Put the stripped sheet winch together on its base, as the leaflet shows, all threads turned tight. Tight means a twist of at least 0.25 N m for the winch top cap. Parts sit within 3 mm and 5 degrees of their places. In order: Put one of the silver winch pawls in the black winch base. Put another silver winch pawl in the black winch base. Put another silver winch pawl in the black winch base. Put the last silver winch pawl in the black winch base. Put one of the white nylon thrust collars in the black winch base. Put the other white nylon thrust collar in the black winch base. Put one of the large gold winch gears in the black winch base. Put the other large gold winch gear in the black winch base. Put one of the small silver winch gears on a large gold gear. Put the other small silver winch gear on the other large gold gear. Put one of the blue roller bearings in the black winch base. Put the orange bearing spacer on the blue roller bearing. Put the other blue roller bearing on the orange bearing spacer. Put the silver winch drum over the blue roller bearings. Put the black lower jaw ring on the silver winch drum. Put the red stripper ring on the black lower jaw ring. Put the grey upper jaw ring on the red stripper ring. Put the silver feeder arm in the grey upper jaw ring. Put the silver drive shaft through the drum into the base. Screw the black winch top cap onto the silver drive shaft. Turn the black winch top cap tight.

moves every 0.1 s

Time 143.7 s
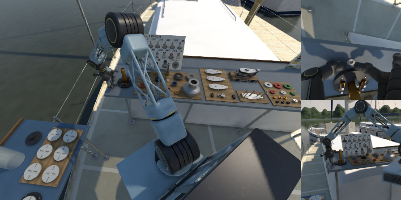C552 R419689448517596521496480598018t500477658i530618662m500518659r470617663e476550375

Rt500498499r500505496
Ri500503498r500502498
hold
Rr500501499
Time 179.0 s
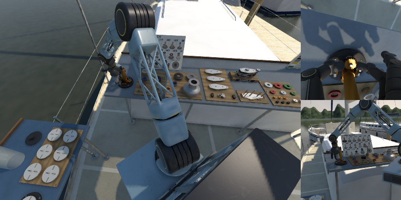C552 R435684453516597519497481598029t500472657i530595677m500524661r470595676e485544374

R499508500
R499503500500500498500
R501501500
Rt500506499m500488494
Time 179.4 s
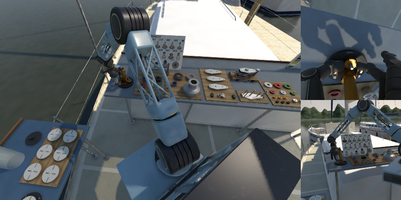C552 R434686453520596519496481598029t500472657i530595677m500524661r470595676e481546375

Rt500505499m500490495
Rt500502500m500495498
R500501500t500500499m500501500
R500500500t500499500
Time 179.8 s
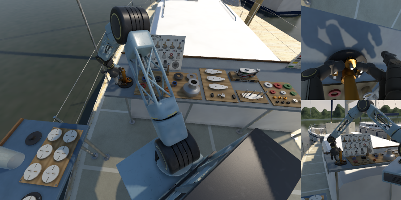C552 R435686453520596519496481598029t500472657i530595677m500524661r470595676e482546375

R500499500t500498500m500501500
R500491500m500502500
R501482500t500497500i500506497m500504500r500505497
R501469500t500494501i500517491m500506500r500516491
